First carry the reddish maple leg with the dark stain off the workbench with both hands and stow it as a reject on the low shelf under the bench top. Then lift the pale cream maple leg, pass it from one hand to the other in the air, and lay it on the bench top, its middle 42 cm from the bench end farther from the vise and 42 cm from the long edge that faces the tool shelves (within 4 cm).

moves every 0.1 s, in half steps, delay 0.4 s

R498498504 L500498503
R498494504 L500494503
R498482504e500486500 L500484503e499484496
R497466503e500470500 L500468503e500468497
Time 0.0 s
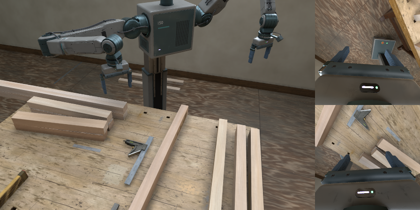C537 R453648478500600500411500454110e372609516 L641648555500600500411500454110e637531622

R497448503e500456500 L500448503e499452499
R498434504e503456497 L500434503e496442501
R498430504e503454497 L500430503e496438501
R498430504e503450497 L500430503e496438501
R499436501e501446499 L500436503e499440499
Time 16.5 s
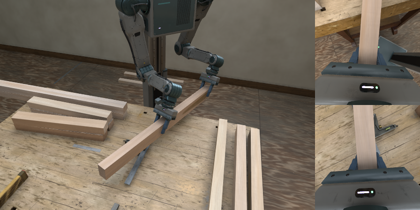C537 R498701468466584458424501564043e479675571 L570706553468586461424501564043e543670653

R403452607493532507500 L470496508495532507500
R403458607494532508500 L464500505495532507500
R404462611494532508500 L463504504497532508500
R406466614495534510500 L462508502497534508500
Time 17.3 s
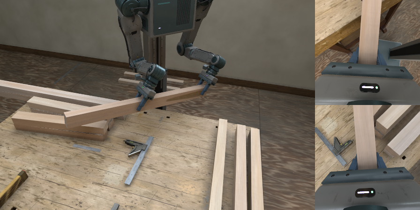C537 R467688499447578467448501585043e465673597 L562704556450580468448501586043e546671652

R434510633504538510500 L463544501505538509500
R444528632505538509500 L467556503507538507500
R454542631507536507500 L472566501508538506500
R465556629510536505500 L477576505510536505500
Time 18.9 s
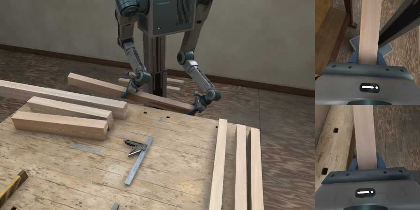C537 R441718571435572524517482597043e443649636 L549743557438574525517482597043e546675621

L498508504503504500500
L498502504
hold
hold
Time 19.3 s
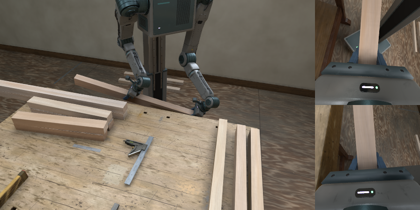C537 R443728580439572534525478594043e444649636 L550752557442574533525478594043e549675615

L498500504
R503498503e506506503 L498504504e499506499
R503506503e506512503 L498512504e499514499
R503516503e506522503 L498520504e499524499
R503524503e506532503 L497530503e499532499
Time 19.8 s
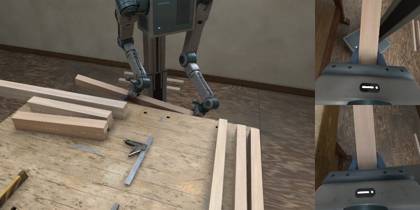C537 R443729581439572535526477594043e444649636 L550753558442574535526477594043e549675614

R503532503e506540503 L497538503e499542499
R503540503e506548503 L497548503e499550499
R504548504e504554502 L500556503e500554497
R504558504e504558499 L500564503e502556496
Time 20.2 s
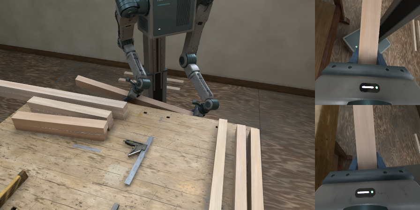C537 R443732581439572535526477594043e444651636 L550755558442574534526477594043e549677614

R506560503e504560499 L500566503e503558494
R503558503e504560499 L500564503e502558496
R503552503e504558502 L498558504e499558499
R503552503e504558502 L497558503e499558499
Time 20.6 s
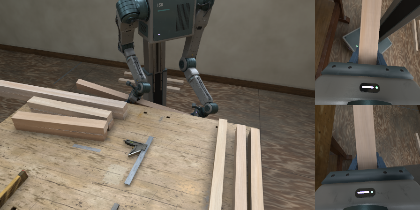C537 R443739581439571535526477594043e443658636 L550763558442574535526477594043e549684614

R503552503e504558502 L498558504e499558499
R503552503e504558502 L497558503e500558497
R503548503e506556503 L499554501e499558499
R503548503e506556503 L499556501e499558499
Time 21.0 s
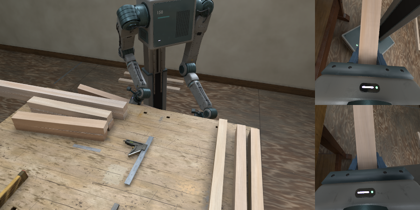C537 R443750581439571535526477594043e444668635 L550773558442574535526477594043e550693614

R504548504e506556503 L499554501e497558500
R504550504e506556503 L498556504e499558499
R504550504e506556503 L500554503e499558499
R503552503e504558502 L498558504e499558499
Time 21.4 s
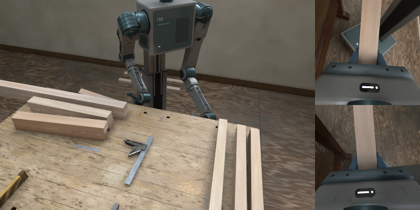C537 R443759581439571535526477594043e443677635 L550783558442574535526477594043e550702614

R503550503e504558502 L498556504e499558499
R503550503e504556502 L497556503e499558499
R504548502e506556503 L499554501e499556499
R503546503e506556503 L499554501e499556499
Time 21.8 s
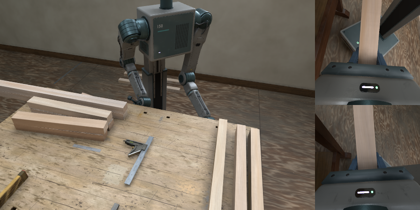C537 R443768582439572535526477594043e443686635 L550792558442574535526477594043e550711614

R503550503e506556503 L499556501e499558499
R503550503e506556503 L498556504e499558499
R503550503e506556503 L498554504e497558500
R503550503e506556503 L498556504e499558499
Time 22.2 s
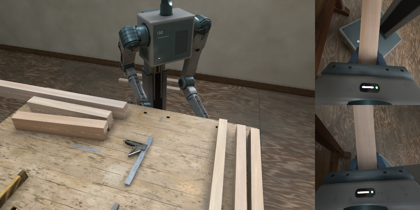C537 R443777581439572535526477594043e443695635 L550801558442574535526477594043e550720614

R503548503e506556503 L497554503e499558499
R503550503e506556503 L499558501e500558497
R503550503e506558503 L499558501e500558497
R503552503e506558503 L499558501e500558497
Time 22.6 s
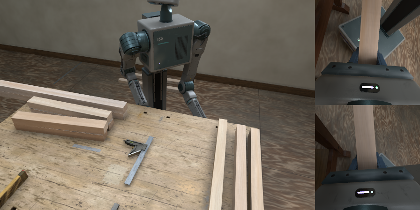C537 R443786581439572535526477594043e443704635 L550810558442574534526477594043e550729614

R503552503e506558503 L500558503e499558499
R503550503e506556503 L500556503e499558499
R503548503e506556503 L498554504e499558499
R503548503e506556503 L498556504e499558499
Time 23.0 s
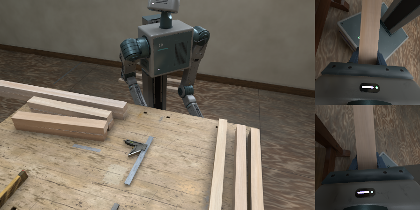C537 R443795581439571535526477594043e443713635 L550819558442574535526477594043e550738614

R503550503e506556503 L500556503e499558499
R503550503e506556503 L499556501e499558499
R504550502e506556503 L499554501e499558499
R503550503e506556503 L499554501e499558499
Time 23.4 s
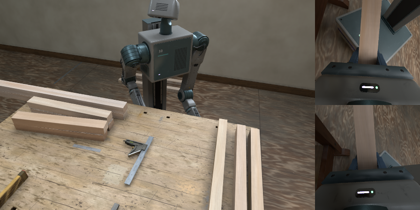C537 R443804581439571535526477594043e443722635 L550828558442574535526477594043e550747614

R503550503e506556503 L497556503e499558499
R503546503e504556504 L498554504e497558500
R503540503e505554506 L498548504e496558501
R503532503e507548507 L500540503e494552503
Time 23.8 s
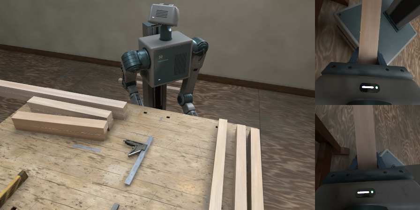C537 R443813581439571535526477594043e444731635 L550837558442574535526477594043e550757614

R503524503e505538506 L499530501e496542501
R503516503e501526501 L499522501e497528500
hold
hold
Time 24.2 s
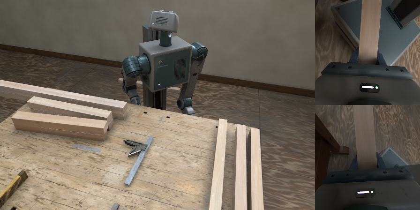C537 R443822581439571535526477594043e444740636 L550846558442574534526477594043e550766614

hold
hold
R510498496501502499500 L506498495501502499500
R518504487502502496500 L515496484502502496500
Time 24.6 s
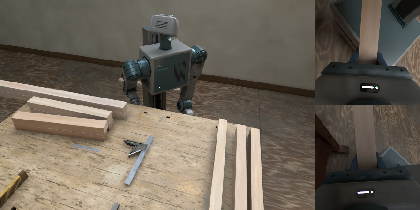C537 R443825581439571535526477594043e444746636 L550849558442574535526477594043e549771614

R537514472503504492500 L536492465503504492500
R557524459505506488500 L556486449506506486500
R578532443508506482500 L580480430508506482500
R593538432508506479500 L593474418511506479500
R601540424510506478500 L602472410510506478500
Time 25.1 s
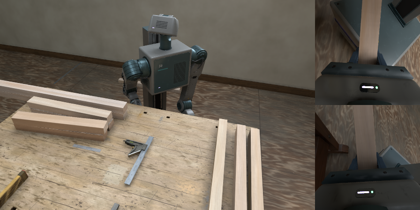C537 R444826580440572535526476593043e444747635 L551849556443574535526476593043e550771614

R607542422510506478500 L605468408511506476500
R612538418508504476500 L609466409510504478500
R615536418508504476500 L611464411510504478500
R616530414508502479500 L612464415508502479500
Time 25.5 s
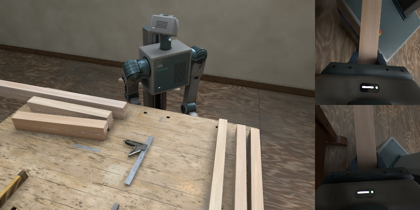C537 R455832572448576540526470592043e448754627 L563846546451578539526470592043e556771603

R616524411507500481500 L613464419508500482500
R611514402505494485500 L610468428505494485500
R604506395503490489500 L606472439503490489500
R584498384497482494500 L591484455500482494500
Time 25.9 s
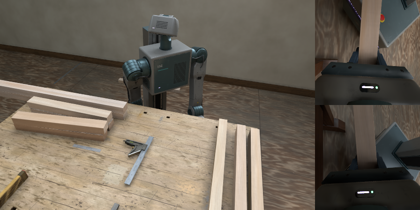C537 R472840559458579544524463590043e455763612 L580842531462581544524463590043e567767588

R563494376494476500500 L575496473494476500500
R538494372489472502500 L548512494490470504500
R519496375483468505500 L526524508484468506500
R502502383480468505500 L505532520481466506500
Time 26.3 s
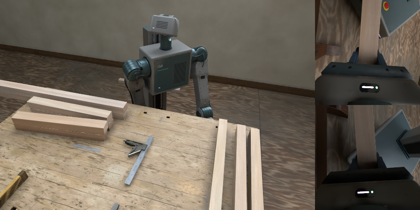C537 R488844544463581545517458589043e466769596 L597837520467583545518458589043e580759573

R494506389477468502500 L489534526477468505500
R487512393476468500500 L477534529477468502500
R485516397475468499500 L467534530476468500500
R482518400475468496500 L460534528476468497500
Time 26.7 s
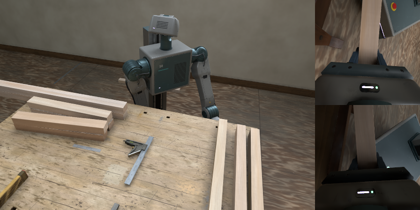C537 R493845524454582534504464593043e475771581 L605840518458584534504464593043e590756572

R482520403473470494500 L455534527475470496500
R483520407474470492500 L451530526475470493500
R485520411475472490500 L449528524476472492500
R486516421478476490500 L451522520479476492500
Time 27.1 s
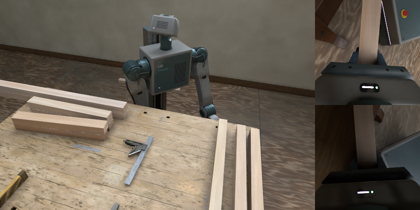C537 R491848507448584514487476596043e476772574 L602845522452587515487476596043e588763586

R488514433482478489500 L455520516482478492500
R491510446485482492500 L461516514486482494500
R494506457488486492500 L468512513489486494500
R494500470492490494500 L478508509493490495500
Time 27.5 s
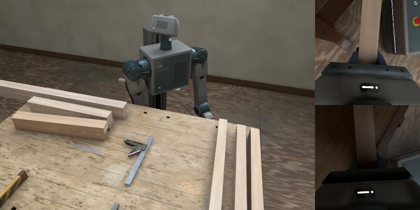C537 R488853492450586494470489595043e473772569 L595850526454589495470489595043e581770601

R495508480495494494527 L483506505496494496537
R495508488 L489506502
hold
hold
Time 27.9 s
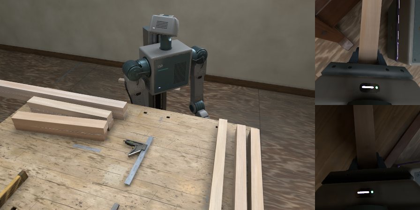C537 R486856483454587482460498592043e471773566 L589853528458589483460498592043e573772611

L497502500
hold
R501498504
R510498508502500496500 L506488503
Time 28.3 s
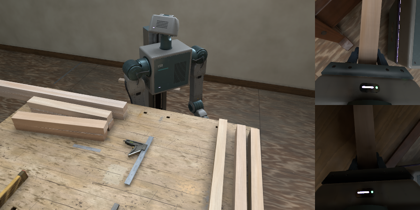C537 R486856481456587480458499591060e470773565 L587854528459589482459499591071e571773613

R524498511503500492500 L508480503
R544498522508500482500 L515460508
R568498533511500474500 L521440511501498501500
R587498543516500464500 L525422513504498504500
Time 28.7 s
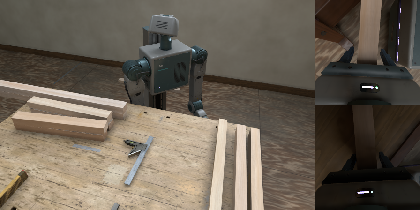C537 R486857481456588480459500591070e469773565 L587854528459589482459500591080e570773613

R600498547518500460500 L525414513505496506500
R605498551521500457500 L522420512507496507500
R608498551521500457500 L518430511505496506500
R608496551521500457500 L511446506505496506500
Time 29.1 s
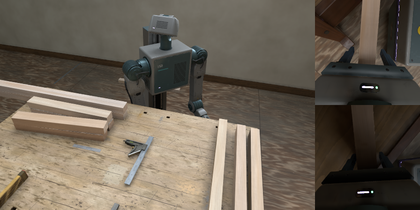C537 R493857485465592484459500591070e470773566 L590848529459590482458499591080e571773615

R608494551521500457500 L507462505504498504500
R608492551521500454500 L503478503
R608492551521500454500 L501488501
R608492551519500456500
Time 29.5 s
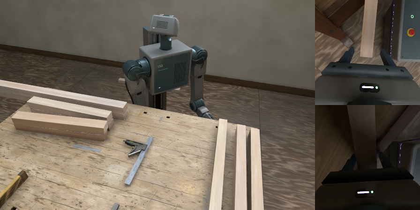C537 R509857492487599494459500591070e473772569 L593836531457589484456495590080e574773618

R604492549519500458500
R594492544517500463500
R579492537514500468500
R560492527511500476500
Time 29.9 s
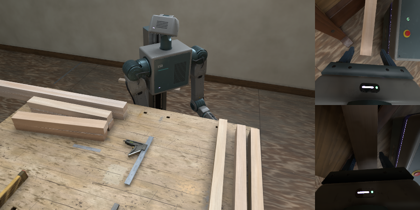C537 R526856500510599505459500591070e476772571 L594832531455588485456493589080e576773619

R542494519508500482500
hold
hold
hold
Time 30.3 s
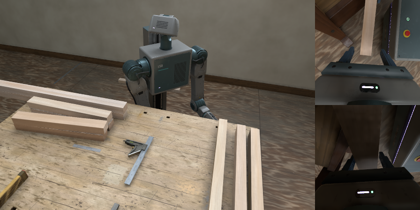C537 R541856507529595513459500591070e480771571 L594832531455588485456493589080e576773619

hold
hold
hold
R501498501 L499496499
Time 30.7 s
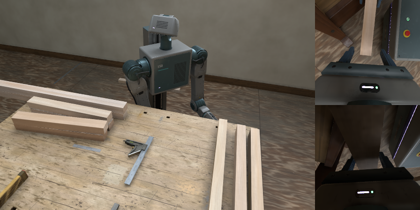C537 R545855508535592516459500591070e481771571 L594832531455588485456493589080e576773619

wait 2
R500498500500500500460 L499498499
R500498500500500500460
R500498500500500500460
R500498500500500500460
R500498500500500500460
R500498500500500500490
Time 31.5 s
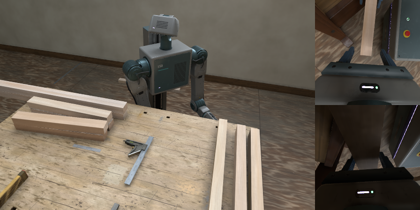C537 R545855508535592516459500591070e481771571 L594832531455588485456493589080e576773618

R494498497497498500490
R488498492496498504490
R471500483491498511500
R446500470485496522500
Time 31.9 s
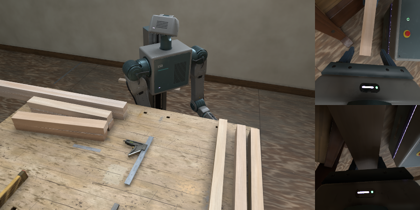C537 R545855508535592517459499591043e481771570 L594832531455588485456493589080e576773618

R423500456480494532500
R408500449477494540500
R400498443475492544500
R398496441475492547500
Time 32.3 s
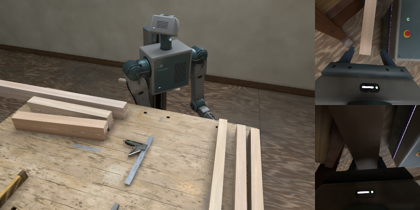C537 R544855508533593516459499591043e481771570 L594832531455588485456493589080e576773618

R398494441475492547500
R401492441475494547500
R402490443475494547500
R401488441472494547500
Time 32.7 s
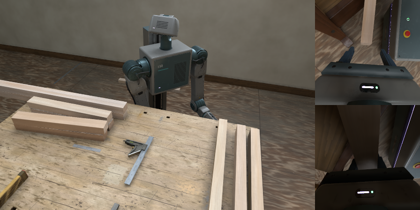C537 R529857500513599506457500590043e478772569 L594832531455588485456493589080e576773618

R404488441474492545500
R407486444475494544500
R413486449478494541500
R423486456480494537500
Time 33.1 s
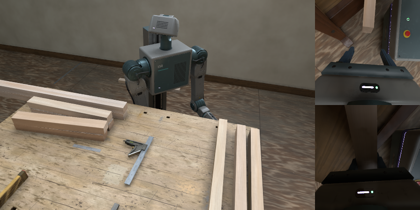C537 R516857492493600497455500589043e476772568 L594832531455588485456493589080e576773618

R438486464483496532500
R456488475486496523500
R472488484491496517527
R485490492
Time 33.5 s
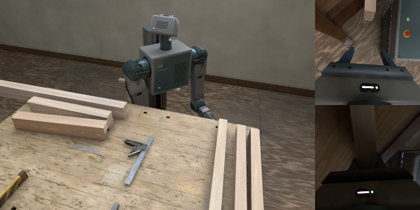C537 R501856484473595486453500588043e474772566 L594832531455588485456493589080e576773618

R493490495
hold
hold
hold
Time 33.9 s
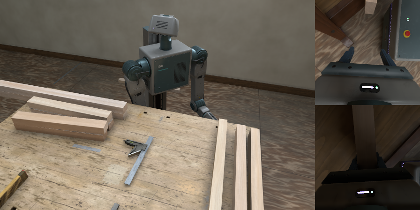C537 R494856480463590479452500588043e473772564 L594832531455588485456493589080e576773618

hold
hold
R503492503499500501500
R505480506499502501500
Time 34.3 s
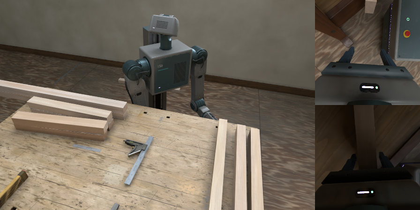C537 R494855479461590478451500587070e473772564 L594832531455588485456493589080e576773618

R507460505494504508500
R504440504488508516500
R496430501482512525500
R484430501476516530500
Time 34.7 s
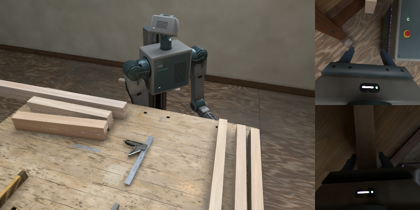C537 R494855480461589478451500587070e473772564 L594832531455588485456493589080e576773618

R472436499473520535500
R462442502471522537500
R453446508473524538500
R444450518473524538500
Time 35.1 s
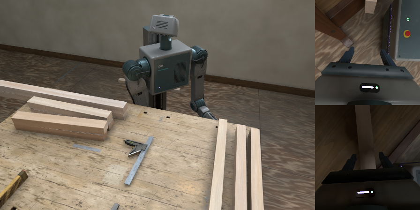C537 R494845480450583473455502589070e478772569 L594832531455588485456493589080e576773618

R435454535474526537500
R421456556478530536500
R410456576483532529500
R405460597489534524500
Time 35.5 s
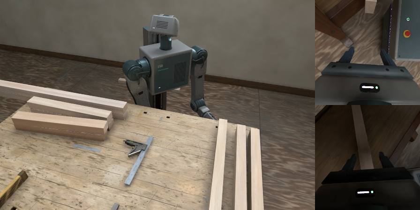C537 R489837481434569470464507593070e480771570 L594832531455588485456493589080e576773618

R407462611495532515500
R409466623501530510500
R414470629504528504500
R420472632506526500500
